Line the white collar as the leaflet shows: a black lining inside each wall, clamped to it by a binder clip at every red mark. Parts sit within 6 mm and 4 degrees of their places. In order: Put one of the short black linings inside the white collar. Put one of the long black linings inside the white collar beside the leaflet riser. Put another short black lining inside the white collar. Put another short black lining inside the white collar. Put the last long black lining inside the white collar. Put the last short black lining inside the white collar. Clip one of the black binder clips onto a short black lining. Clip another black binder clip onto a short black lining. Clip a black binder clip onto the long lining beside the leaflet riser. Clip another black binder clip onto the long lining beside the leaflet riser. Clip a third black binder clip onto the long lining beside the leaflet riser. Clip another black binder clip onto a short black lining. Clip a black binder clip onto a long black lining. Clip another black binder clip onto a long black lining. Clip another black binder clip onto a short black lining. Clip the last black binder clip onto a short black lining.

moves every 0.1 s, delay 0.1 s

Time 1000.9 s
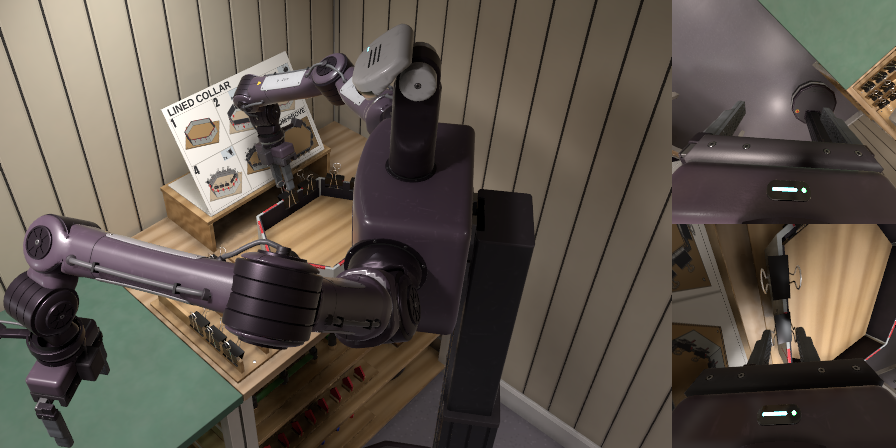C541 R464796624522595478568469434034e500697596 L408711394500600500517500598110e482635375

hold
hold
R500499500
R501499499
R503498498
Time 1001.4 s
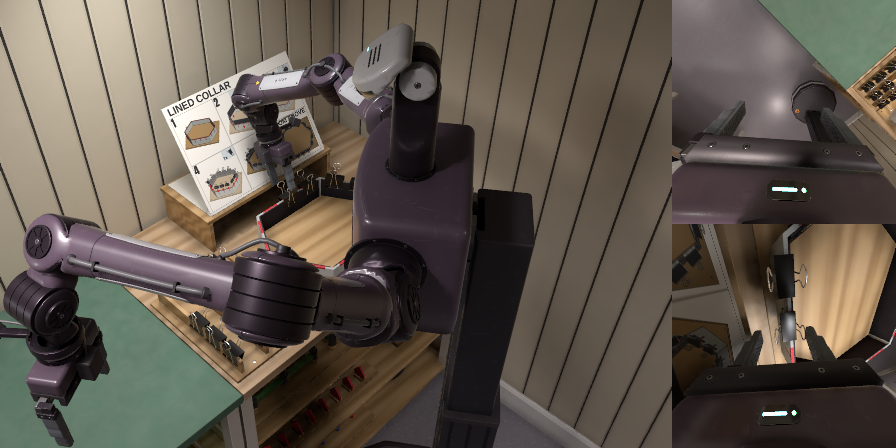C541 R463796625521596479568470433062e499697596 L408712394500600500517500598110e482635376

R502492498
R499480501e499488500
R493471499500503500500e495483497
R487470491500511500500e494483498
R480478477500521500500
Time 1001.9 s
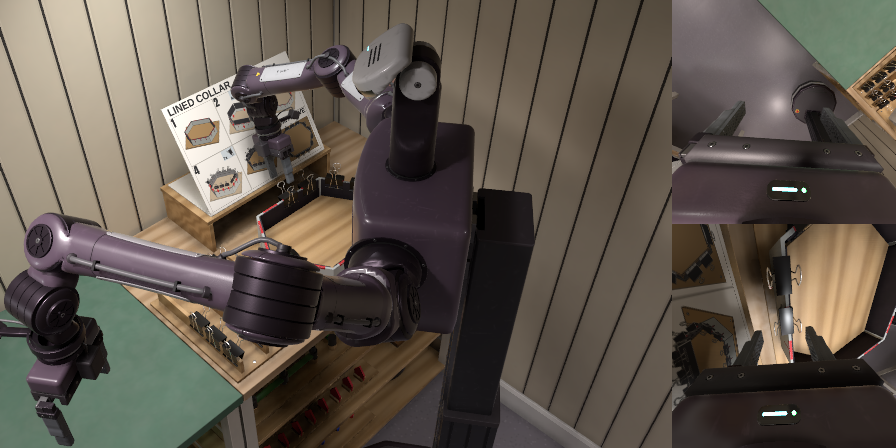C541 R461789625520596479567471432061e501691597 L408711394500600500517500599110e482635376

R474493461500532500500
R471505451500540500500
R469509448500542500500
R468509448500543500500
R468509448500543500500
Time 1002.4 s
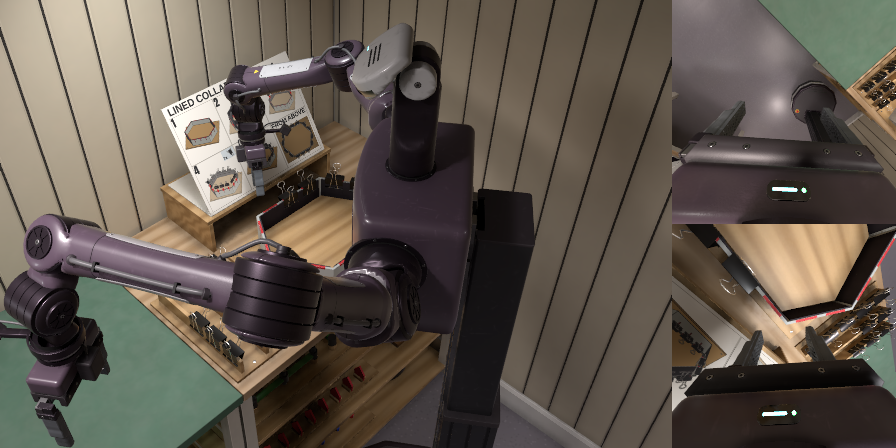C541 R446786605505596472515472405061e508691600 L408711394500600500517500598110e482635375

R468510448500543501500
R469510450500542501500
R473508457500537501500
R481506468500527500500
R489503480499516500500
